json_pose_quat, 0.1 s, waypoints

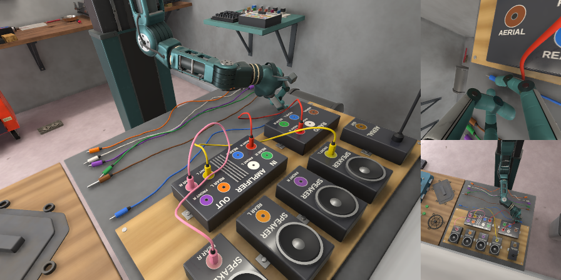R 407 245 35, 26 59 -77, -31 -70 -64, 27, tips 0 30 107, 16 9 152, -16 9 153. Base. Camera 791 -368 436, -63 48 -61, 65 76 -8
{"arm": {"position": [0.407, 0.245, 0.035], "rotation": [0.334, -0.920, 0.193, -0.072], "gripper": 0.027, "thumb": [0.000, 0.030, 0.107], "index": [0.016, 0.009, 0.152], "middle": [-0.016, 0.009, 0.153]}, "base": [0.000, 0.000, 0.000]}

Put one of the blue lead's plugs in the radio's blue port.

{"arm": {"position": [0.413, 0.254, 0.016], "rotation": [0.332, -0.915, 0.214, -0.080], "middle": [-0.016, 0.009, 0.152]}, "base": [0.000, 0.000, 0.001]}
